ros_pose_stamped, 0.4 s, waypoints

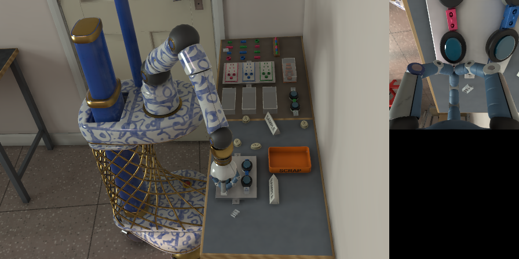R 323 -351 789, -1 0 -100, 86 -51 -1, 3, tips 0 -10 133, 8 5 133, -8 5 133. Base. Camera 451 -1405 2035, -14 73 -67, 99 10 -11
pose: {position: {x: 0.3231, y: -0.3512, z: 0.7893}, orientation: {x: -0.870, y: -0.493, z: 0.003, w: 0.003}}
gripper: {position: 0.0030}
thumb: {thumb_x: 0.0000, thumb_y: -0.0097, thumb_z: 0.1330}
index: {index_x: 0.0083, index_y: 0.0050, index_z: 0.1330}
middle: {middle_x: -0.0078, middle_y: 0.0047, middle_z: 0.1329}
base: {forward: 0.0000, left: 0.0000, turn_left: 0.000}

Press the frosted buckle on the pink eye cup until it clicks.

pose: {position: {x: 0.3231, y: -0.3490, z: 0.7835}, orientation: {x: -0.868, y: -0.497, z: 0.003, w: 0.003}}
gripper: {position: 0.0000}
thumb: {thumb_x: 0.0000, thumb_y: -0.0046, thumb_z: 0.1315}
index: {index_x: 0.0031, index_y: 0.0014, index_z: 0.1306}
middle: {middle_x: -0.0023, middle_y: 0.0014, middle_z: 0.1307}
base: {forward: 0.0000, left: -0.0007, turn_left: 0.000}
